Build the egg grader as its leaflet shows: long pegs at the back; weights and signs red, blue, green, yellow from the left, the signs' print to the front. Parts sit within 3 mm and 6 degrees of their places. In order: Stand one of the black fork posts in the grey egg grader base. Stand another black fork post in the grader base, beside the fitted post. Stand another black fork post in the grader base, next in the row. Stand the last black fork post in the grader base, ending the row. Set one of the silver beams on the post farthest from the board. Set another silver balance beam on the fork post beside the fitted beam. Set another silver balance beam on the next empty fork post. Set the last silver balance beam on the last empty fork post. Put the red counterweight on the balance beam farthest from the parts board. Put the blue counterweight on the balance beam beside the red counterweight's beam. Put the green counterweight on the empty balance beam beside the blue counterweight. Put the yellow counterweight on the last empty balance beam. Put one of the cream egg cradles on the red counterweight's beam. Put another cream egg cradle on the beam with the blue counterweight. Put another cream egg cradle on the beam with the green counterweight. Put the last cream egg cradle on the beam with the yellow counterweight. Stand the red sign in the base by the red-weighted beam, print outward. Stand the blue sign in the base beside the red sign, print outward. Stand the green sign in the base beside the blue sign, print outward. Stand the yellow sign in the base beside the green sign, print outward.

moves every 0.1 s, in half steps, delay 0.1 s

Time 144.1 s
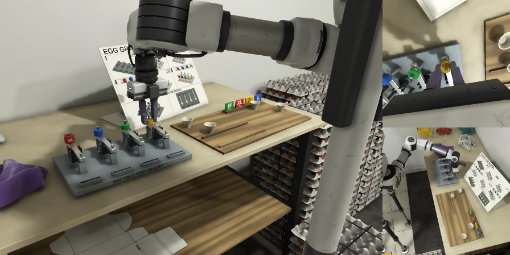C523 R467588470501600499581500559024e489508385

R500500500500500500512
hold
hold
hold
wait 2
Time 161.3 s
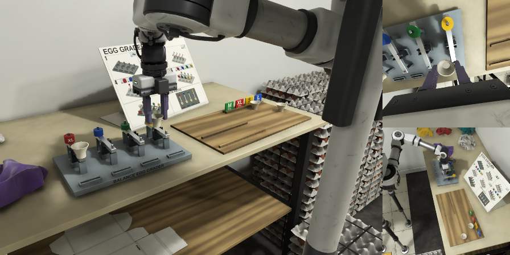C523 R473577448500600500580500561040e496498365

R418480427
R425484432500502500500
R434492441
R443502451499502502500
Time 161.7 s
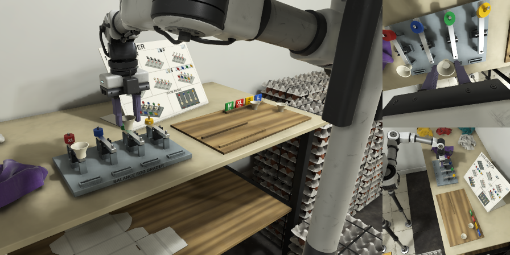C523 R457573433501600500580499560040e499498356

R459518464
R473528477
R488528488
R497520497
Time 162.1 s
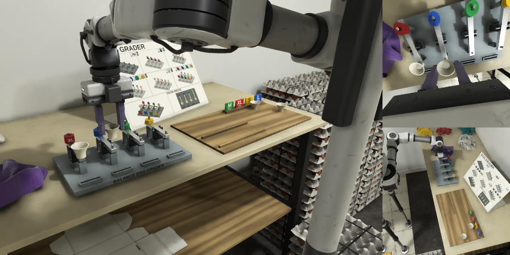C523 R449577427500600500581500559040e500501354

R500510500
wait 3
R500500500
hold
hold
R500502500
R500506500
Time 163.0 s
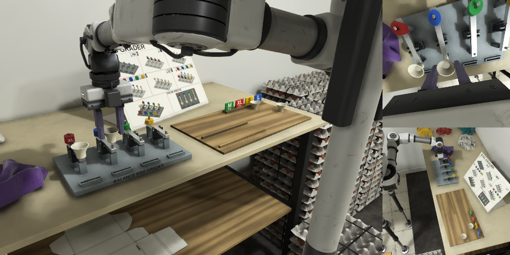C523 R449579426500600500581500559040e499502354

R500508500
R500508500
R500508500
R500510500
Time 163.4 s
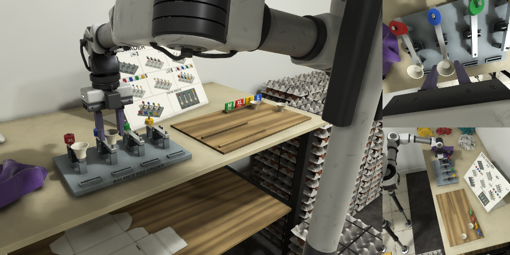C523 R449580426500600500581500559040e499503354

R500510500
R500510500
R500508500
R501508498
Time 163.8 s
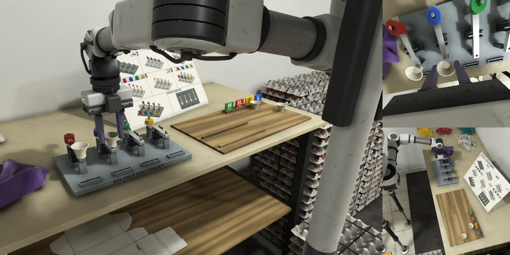C523 R449582426500600500581500559040e499504354

R501508498
hold
hold
hold
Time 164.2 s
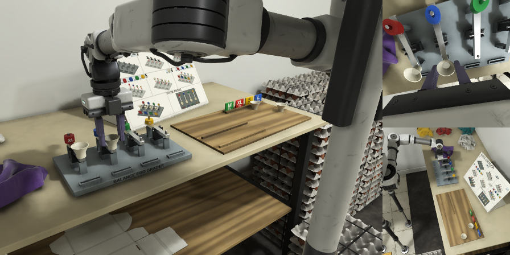C523 R449584426500600500581500559040e499505354

R500500500500500500512
hold
hold
hold
hold
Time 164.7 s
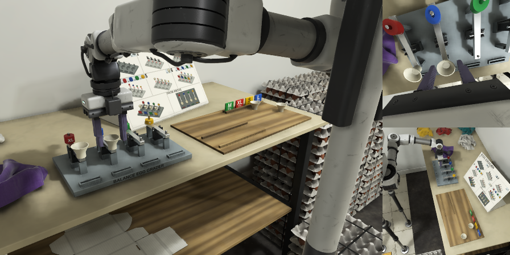C523 R449584426500600500581500559052e499505354

hold
R500478500
R505458504500500500506
R527446527
R553452554
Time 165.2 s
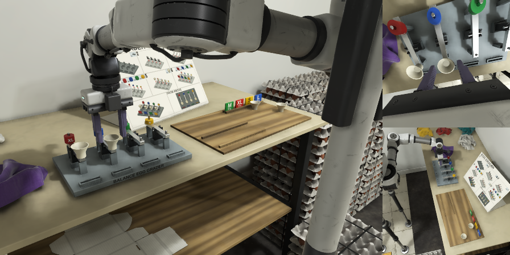C523 R449580426500600500581500559052e499502354

R572470575
R579488585498498499500e485490539
R584502587e481496548
R584506587
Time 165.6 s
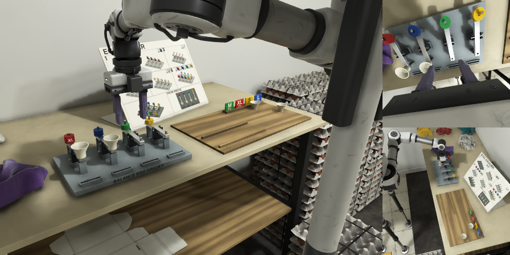C523 R462573440500600500580500559058e498497359

R584506587
R584504587501498498500
R584504587
R584506587
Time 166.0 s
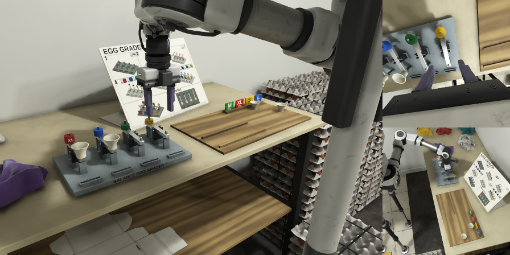C523 R479574457500600499580500560058e494496371

R582506586
R584506587502498501500
R584506587
R584506587
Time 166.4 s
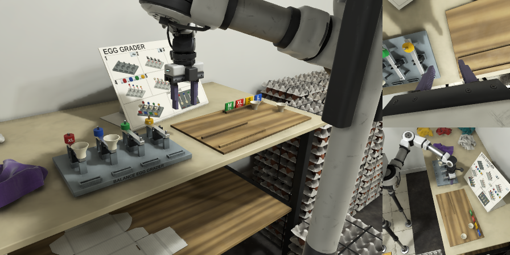C523 R496575475500600500579500561058e491496388

R582506586
R582506586
R582506586500498500500
R584504587
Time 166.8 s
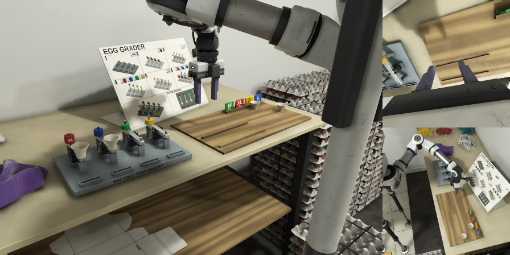C523 R513577493500600500579500561058e492496408

R584504587
R582506586
R582506586
R584506587500498500500
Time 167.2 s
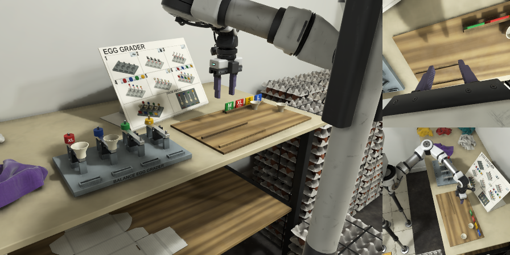C523 R530578511500600499578500562058e498498429

R584506587
R582506586
R578508582
R574510576503498499500
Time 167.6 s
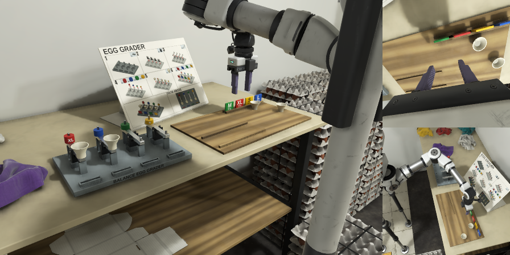C523 R547579528500600499578501563058e509502449

R563516565
R553520554
R536530538
R522534525
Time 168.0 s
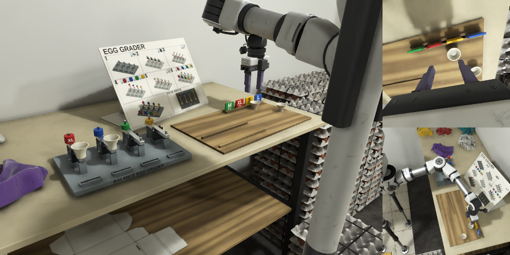C523 R560582542501600499577500563058e521506463

R510532513
R504522506
R500512500
hold
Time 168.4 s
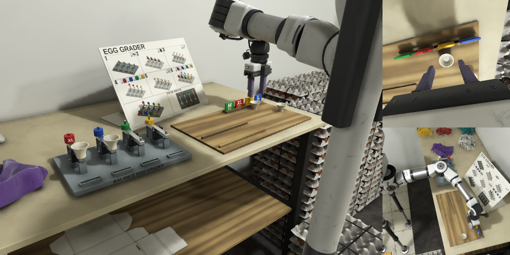C523 R563588545500600500577500563058e524510466

hold
hold
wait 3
R502512501
R502524501
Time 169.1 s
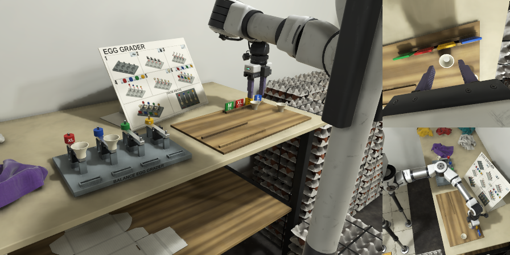C523 R563589545500600500577500563058e524511466

R502536501
R500540500
R500534500
R500524500
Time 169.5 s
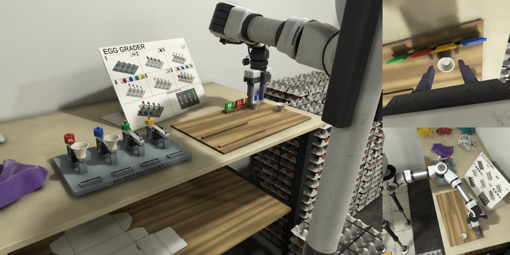C523 R564595545500600500577500563058e524514467

R500512500
hold
hold
R500500500499500502476
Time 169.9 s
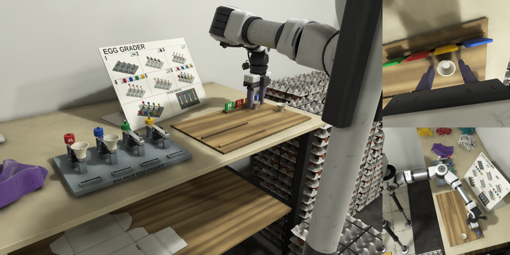C523 R564598545500600500577500563058e525516467

hold
R500500500500500500500
hold
hold
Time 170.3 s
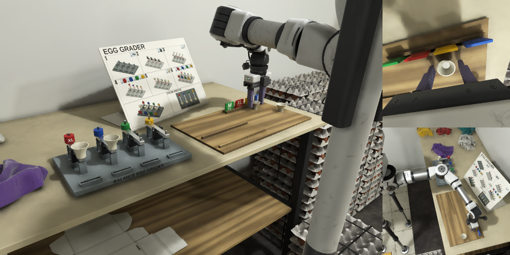C523 R564598545500600500577500563048e525516468

hold
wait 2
R496482498500500500493
R491462492
R472450470
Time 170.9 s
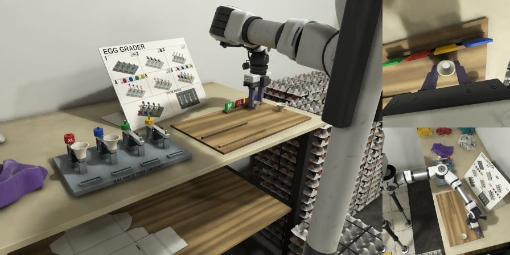C523 R564597545500600500577500563040e525515467

R451452443
R432462426
R424474419498502499500
R423482416e432480416
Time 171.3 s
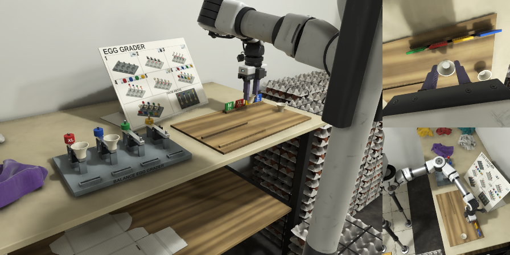C523 R555588536500600501577500563039e515507458

R423484416
R424486414
R424486414500502500500
R421486415
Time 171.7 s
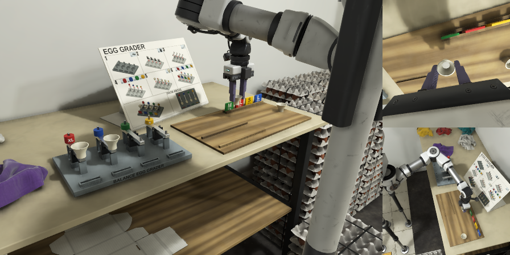C523 R539585519500600500578500563039e502503440

R421486415
R423486416498502499500
R423484416
R423486416
